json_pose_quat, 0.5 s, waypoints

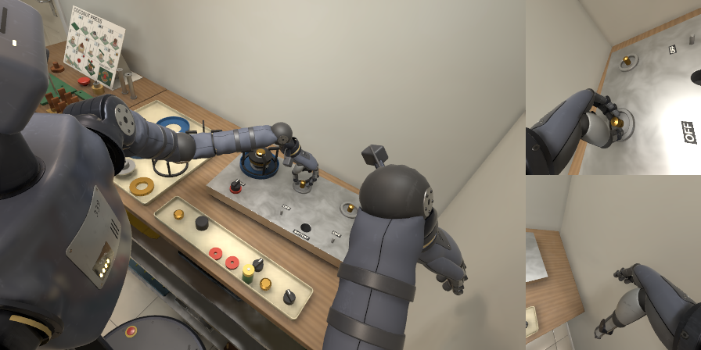R 607 -59 432, 0 0 -100, 100 0 0, 96, tips 15 -12 123, 21 106 124, 4 106 125, -13 107 122, -28 104 102. L 582 462 86, 0 -1 -100, -100 4 0, 21, tips 15 -28 124, 24 -64 125, 6 -64 125, -10 -40 62, -22 -40 55. Base. Camera 323 -285 871, 10 70 -71, 99 -6 9
{"right": {"position": [0.607, -0.059, 0.432], "rotation": [0.000, -0.707, -0.707, 0.001], "gripper": 0.096, "thumb": [0.015, -0.012, 0.123], "index": [0.021, 0.106, 0.124], "middle": [0.004, 0.106, 0.125], "ring": [-0.013, 0.107, 0.122], "little": [-0.028, 0.104, 0.102]}, "left": {"position": [0.582, 0.462, 0.086], "rotation": [0.003, 0.694, -0.720, 0.002], "gripper": 0.021, "thumb": [0.015, -0.028, 0.124], "index": [0.024, -0.064, 0.125], "middle": [0.006, -0.064, 0.125], "ring": [-0.010, -0.040, 0.062], "little": [-0.022, -0.040, 0.055]}, "base": [0.000, 0.000, 0.000]}

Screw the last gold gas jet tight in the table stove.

{"right": {"position": [0.608, -0.059, 0.432]}, "left": {"position": [0.583, 0.462, 0.086], "rotation": [0.003, 0.961, -0.276, 0.001], "ring": [-0.010, -0.040, 0.065], "little": [-0.021, -0.040, 0.059]}}
